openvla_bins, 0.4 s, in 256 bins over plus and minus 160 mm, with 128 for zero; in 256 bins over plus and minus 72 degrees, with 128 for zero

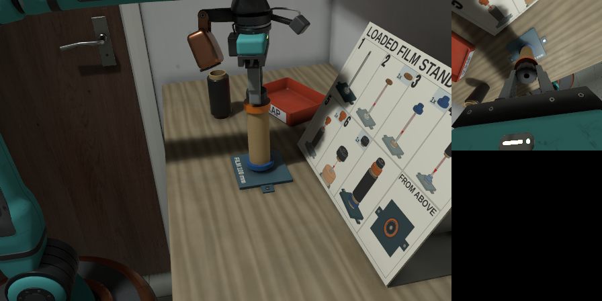R 58 -111 836, 8 85 53, -15 53 -83, 38. Camera 1391, -8 -85 -53

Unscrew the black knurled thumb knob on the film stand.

128 128 128 128 128 128 123
